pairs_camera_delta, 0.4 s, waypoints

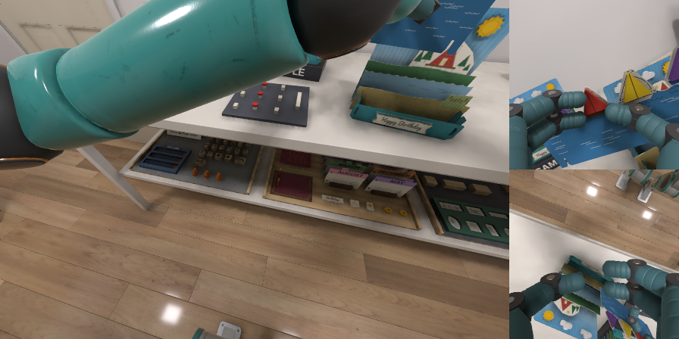R 307 -164 65, 0 64 77, -98 14 -11, 17, tips 0 -18 129, 12 16 131, -12 16 131. L 187 -257 225, 58 -62 52, 73 68 1, 18, tips 0 19 129, 12 -15 131, -12 -15 131. Base. Head 18 50. Camera 220, 0 -64 -77

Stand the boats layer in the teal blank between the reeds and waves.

R: position x=+0 y=+0 z=+0 thumb thumb_x=+0 thumb_y=+1 thumb_z=+1 index index_x=+0 index_y=+0 index_z=+0 middle middle_x=+0 middle_y=+0 middle_z=+0 | L: position x=+0 y=+0 z=+0 grip=-15 thumb thumb_x=+0 thumb_y=-4 thumb_z=-2 index index_x=+0 index_y=+4 index_z=-2 middle middle_x=+0 middle_y=+2 middle_z=-1 | base forward=-3 left=-21 turn_left=+1.1
